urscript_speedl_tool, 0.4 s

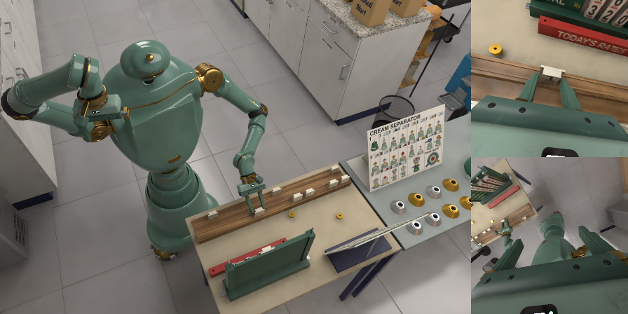R -353 731 640, 2 100 -5, -99 2 -13, 110. L 90 1312 731, 28 70 -66, -92 0 -39, 43. Base. Camera 1364, 0 79 61, 100 0 0

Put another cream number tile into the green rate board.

speedl(in_tool([0.000, 0.000, 0.000, 0.00, 0.00, 0.00]), a=5) # right
rq_move(0) # right
speedl(in_tool([0.009, 0.001, -0.008, 0.00, 0.00, 0.00]), a=5) # left
rq_move(210) # left
set_base([0.000, 0.000, 0.000])
